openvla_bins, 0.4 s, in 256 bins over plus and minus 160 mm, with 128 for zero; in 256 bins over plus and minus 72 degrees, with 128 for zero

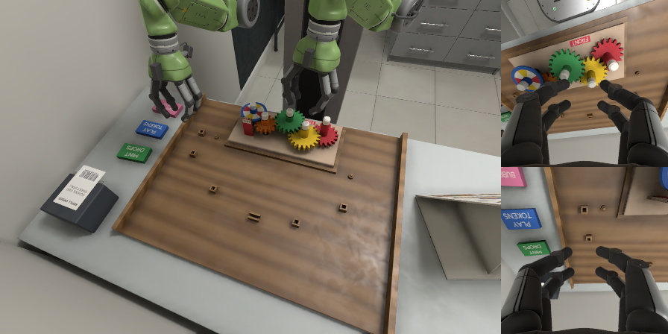R -181 -141 635, 0 73 68, 93 24 -26, 34, tips 18 -25 147, 18 25 146, -18 25 146, -18 -25 146. L 133 -158 605, -5 68 73, 79 47 -38, 44, tips 19 30 147, 18 -30 146, -18 -30 146, -18 30 146. Base. Camera 596, -9 -54 -84

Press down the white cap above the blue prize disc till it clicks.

128 128 128 128 128 128 70 128 128 128 128 128 128 128 128 128 128 128 128 202 143 101 123 115 111 89 128 128 128 128 128 128 128 128 128 128 128 128 128 128 128
